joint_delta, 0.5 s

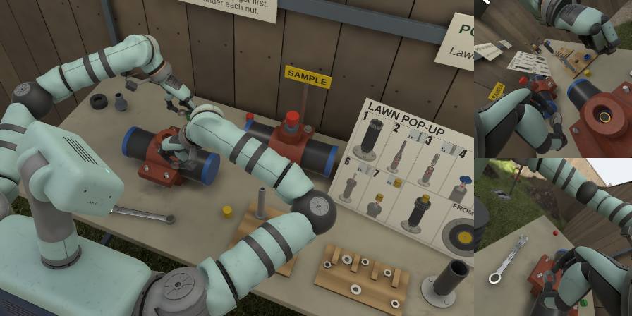R joints 96 59 -54 115 127 -79 18, 444 -28 167, -1 0 -100, 10 99 -1, 11, tips 14 22 91, 15 54 92, 5 38 53. L joints 108 46 -68 70 143 -85 -14, 601 32 182, 0 0 -100, -7 100 0, 11, tips 14 -23 91, 14 -55 92, 5 -38 53. Torso joints 146. Base. Camera -121 -433 1018, 58 25 -77, 38 -92 -1

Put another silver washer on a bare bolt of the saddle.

R497504502502501501498489t500508497i501492497m500500500 L502497499499499500502489t501492497i501508497m500500500 B511559502
